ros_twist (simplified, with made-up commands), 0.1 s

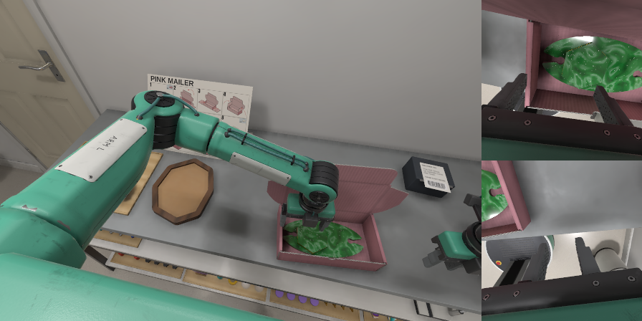R 397 -410 950, 1 1 -100, 8 -100 0, 40. L 452 -96 908, 1 0 -100, 8 -100 0, 99. Base. Head 12 49. Camera 131 12 1522, 64 14 -76, 21 -98 0

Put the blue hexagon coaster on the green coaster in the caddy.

right_twist: {linear: {x: 0.001, y: 0.004, z: 0.002}, angular: {x: 0.00, y: 0.00, z: 0.00}}
right_gripper: {position: 0.040}
left_twist: {linear: {x: -0.034, y: 0.240, z: 0.000}, angular: {x: -0.01, y: -0.02, z: -0.05}}
left_gripper: {position: 0.099}
cmd_vel: {linear: {x: 0.000, y: 0.000}, angular: {z: 0.00}}
head: {pan: 0.00, tilt: 0.00}
